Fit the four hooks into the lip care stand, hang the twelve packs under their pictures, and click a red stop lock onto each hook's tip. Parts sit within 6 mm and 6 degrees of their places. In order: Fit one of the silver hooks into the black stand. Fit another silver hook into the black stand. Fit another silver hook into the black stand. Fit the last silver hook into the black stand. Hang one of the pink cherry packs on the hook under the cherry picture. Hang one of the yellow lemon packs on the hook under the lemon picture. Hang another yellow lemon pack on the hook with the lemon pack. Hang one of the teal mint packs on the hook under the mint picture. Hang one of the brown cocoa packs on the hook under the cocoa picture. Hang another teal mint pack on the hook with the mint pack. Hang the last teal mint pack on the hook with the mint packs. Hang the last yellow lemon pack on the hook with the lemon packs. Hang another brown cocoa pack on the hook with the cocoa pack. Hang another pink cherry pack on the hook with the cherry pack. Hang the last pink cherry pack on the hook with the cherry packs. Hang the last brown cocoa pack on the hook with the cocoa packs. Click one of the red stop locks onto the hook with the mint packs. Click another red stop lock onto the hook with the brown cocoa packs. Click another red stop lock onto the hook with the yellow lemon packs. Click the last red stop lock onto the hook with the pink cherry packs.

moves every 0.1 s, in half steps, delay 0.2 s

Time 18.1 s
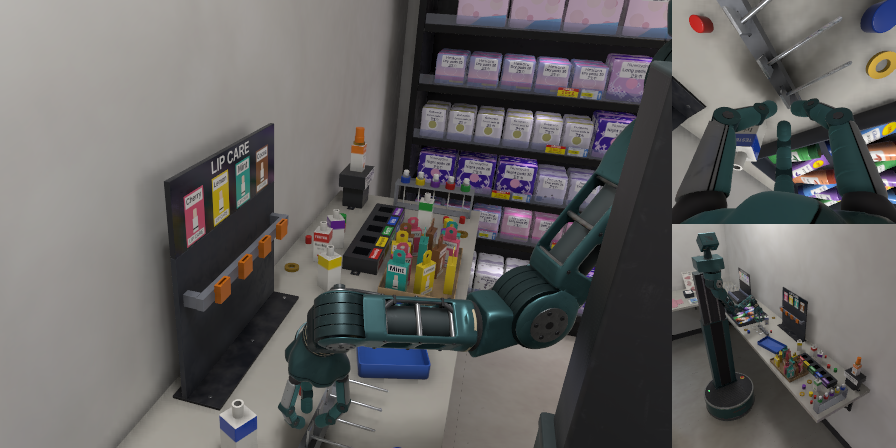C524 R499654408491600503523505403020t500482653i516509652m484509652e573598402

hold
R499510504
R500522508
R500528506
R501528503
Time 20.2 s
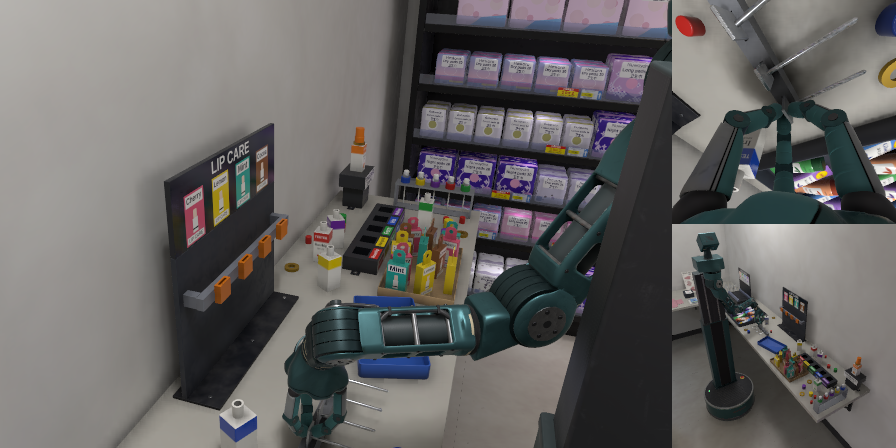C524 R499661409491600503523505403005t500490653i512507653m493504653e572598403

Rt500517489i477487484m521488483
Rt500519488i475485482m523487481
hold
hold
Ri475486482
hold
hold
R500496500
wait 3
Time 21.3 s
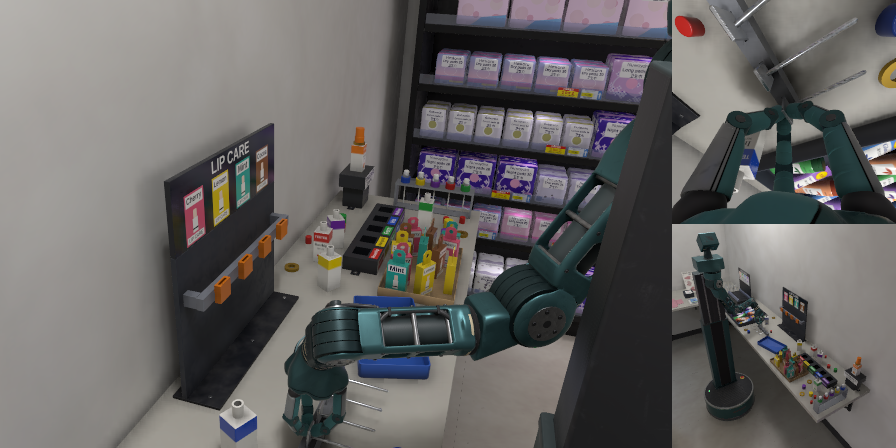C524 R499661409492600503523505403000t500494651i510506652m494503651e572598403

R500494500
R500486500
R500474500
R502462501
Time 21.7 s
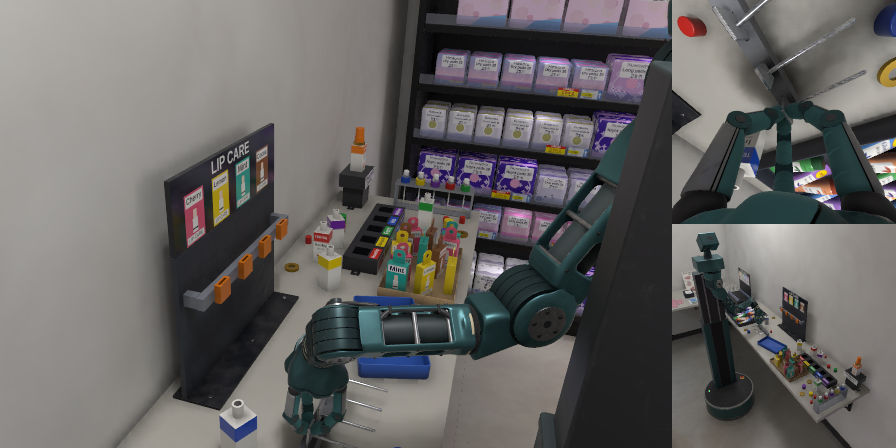C524 R499659409491600503523505403000t500494651i510506652m494503651e572598403

R500442500
R500426500t500520487i474485480m524486480
R500414500t500523485i471483476m527484476
R499410502t500525482i468481472m530483472
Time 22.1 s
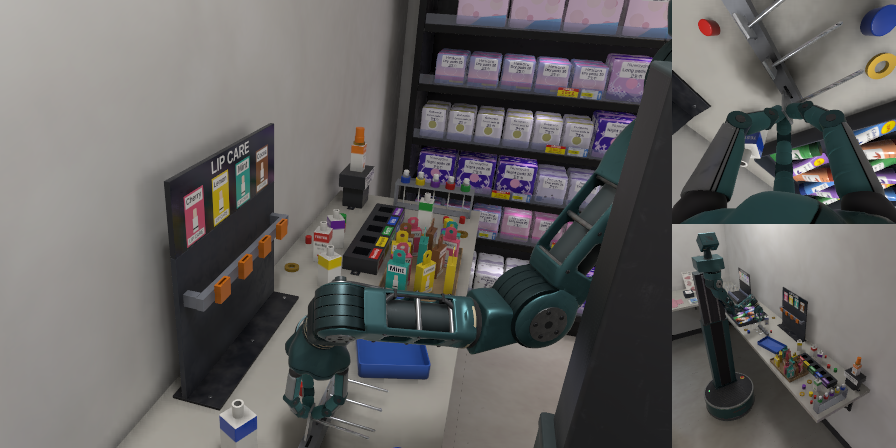C524 R499648409491600503523505403000t500494651i510506652m495503651e572598403

R488408511t500526481i467481471m531482470
R476408524
R465412539500502500500m531482471
R455414549499502502500
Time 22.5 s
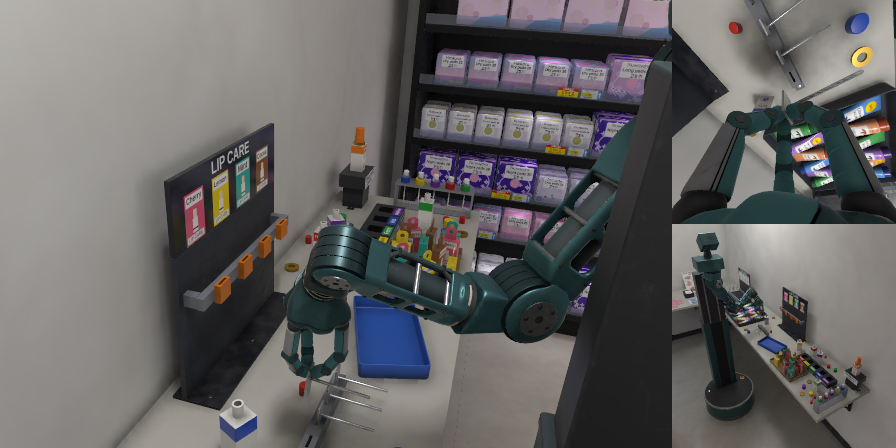C524 R496628412491600503523505403000t500494651i510506652m495503651e567594403

R449418555
R446422559501500503500
R443430562
R440436565503500505500
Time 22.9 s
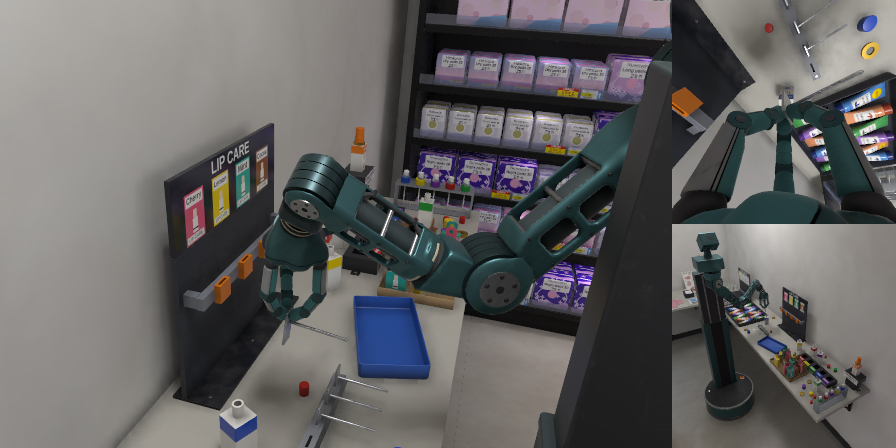C524 R486611423490599503522505403000t500494651i510506652m495503651e554585408

R439442567
R440450565501500504500
R444460560501500504500
R447472555
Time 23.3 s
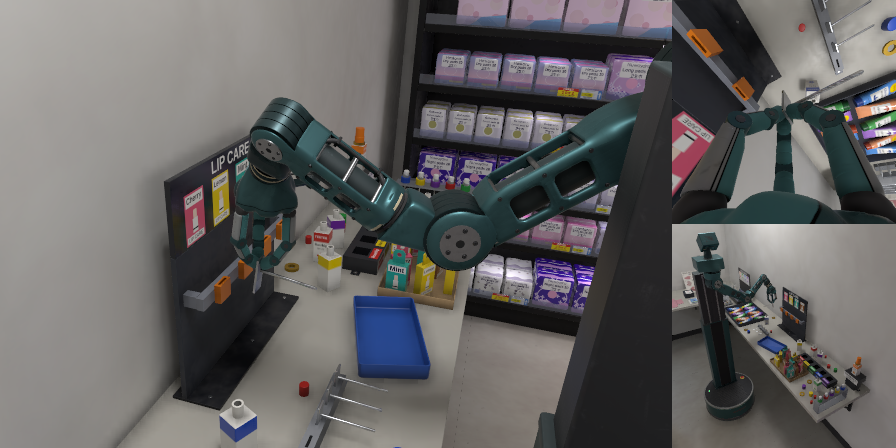C524 R473598437488599504522506403000t500494651i510506652m495503651e543572415

R455486545501500504500
R462502534
R472522523501500503500
R480534511
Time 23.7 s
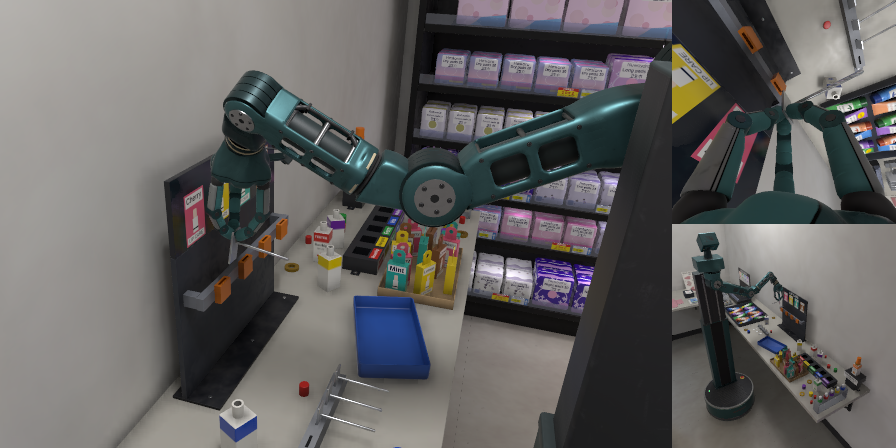C524 R463595448486599504522507403000t500494651i510506652m495503651e537561420

R487534502t500524484i469482474m529483474
R491522501t500524483i468482473m530483473
R496510501t500520487i474485480m524486480
Rt500518489i475486482m523487482
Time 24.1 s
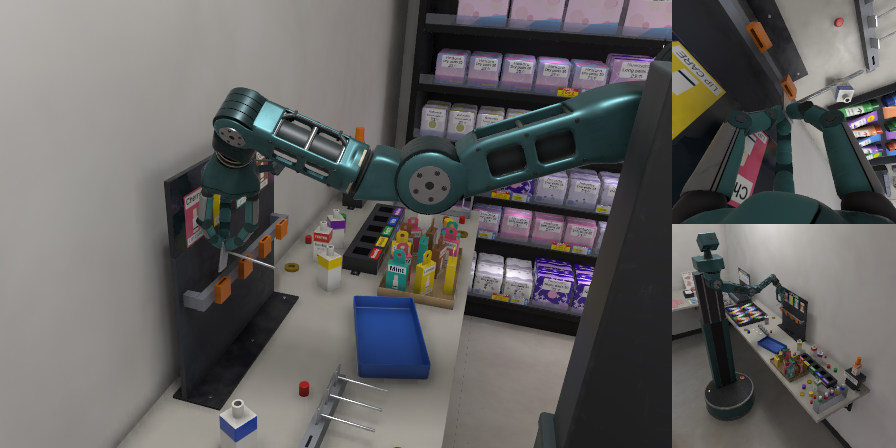C524 R460601449486599504522507403000t500494651i510506652m495503651e536559421

R502500501
hold
hold
hold
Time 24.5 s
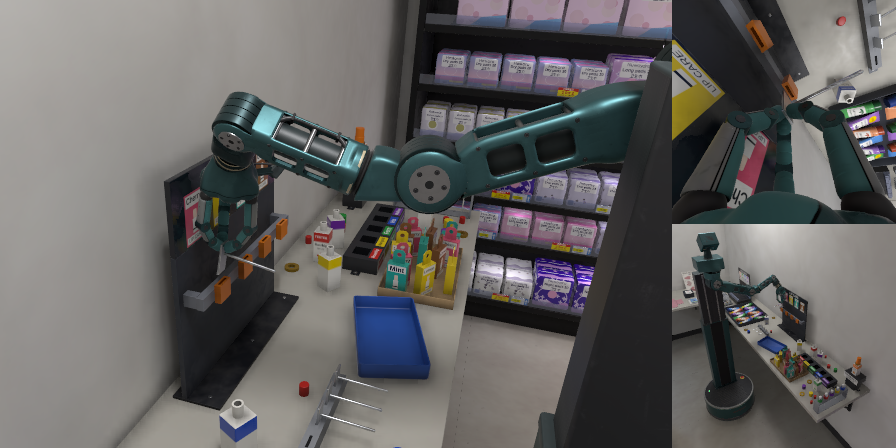C524 R460602449485599504522508403000t500494651i510506652m495503651e536559421

R503512497
R506522494502498501500
R506522494
R503516497
R500512500
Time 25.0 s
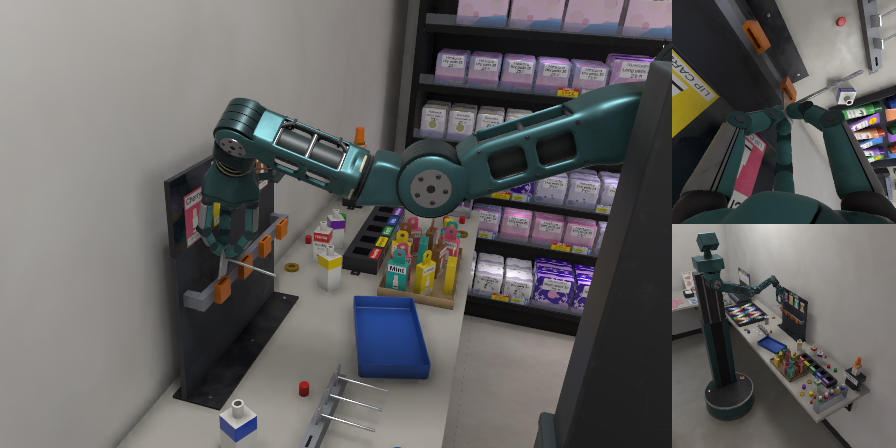C524 R460605449485599505522508403000t500494651i510506652m495503651e537561420

R500512500
R495512503
R493512502
R491514503t500520487i474485480m524486480
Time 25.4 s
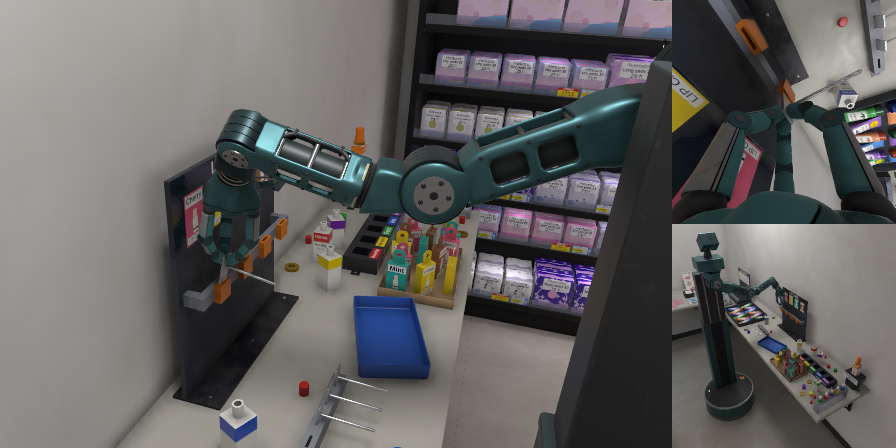C524 R460608448485599505523509403000t500494651i510506652m495503651e538562420

R491518503
R495520503
R497518501t500519488i475486482m523487482
R498514499
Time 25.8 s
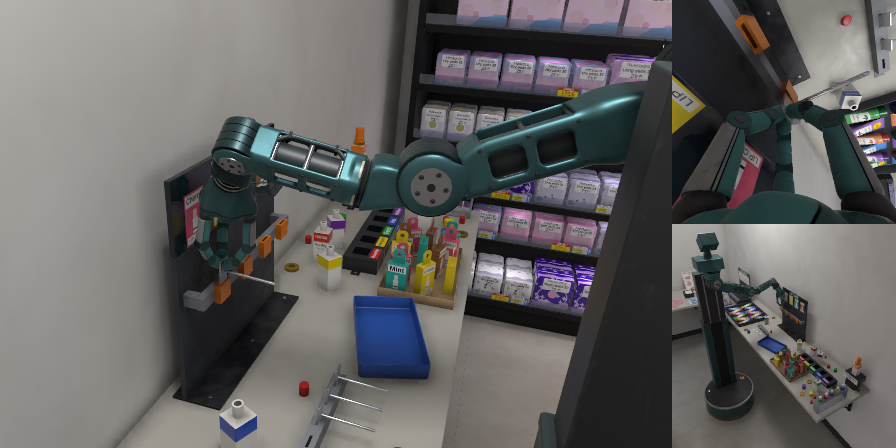C524 R459611449485599505523508403000t500494651i510506652m495503651e536559421

R498508499
R500504500
Rt500520487i474485480m524486480
Rt500519488i475485482m523487481
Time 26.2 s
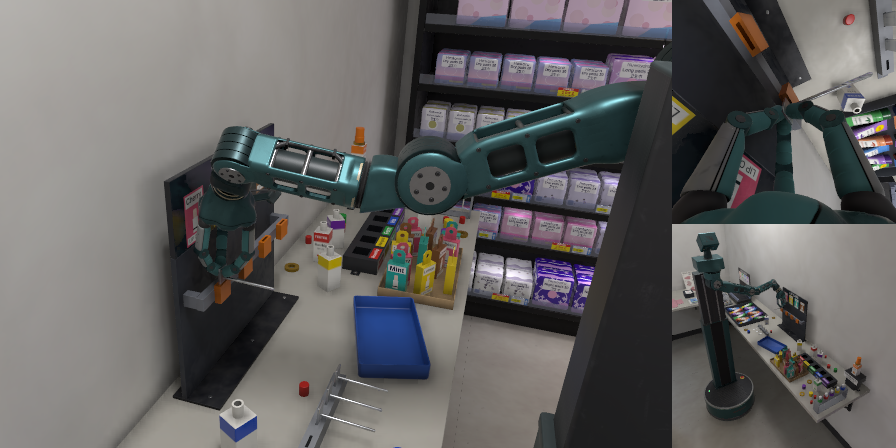C524 R458614449485599505523508403000t500494651i510506652m495503651e536559421

Rt500521486i472484479m526485478
Rt500522485i471483477m527485476
Rt500515490i478487484m519489484
Rt500501497i492495495m504498495
Rt500491501i503502501m493504501
Rt500490502i504502501m491505502
Rt500490502i504502501m491505502
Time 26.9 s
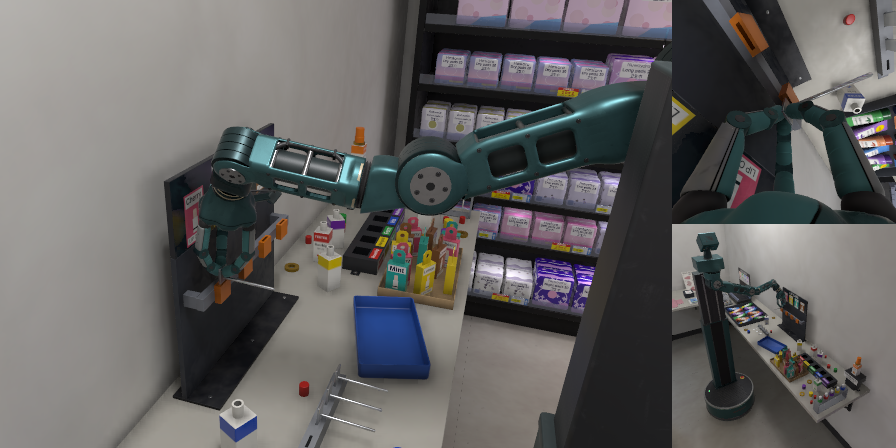C524 R458614449485599505523508403002t500492651i511506651m493504650e536559421

Rt500496501i504502501
Rt500499500m499501500
Rt500502500i503502501
Rm501499500
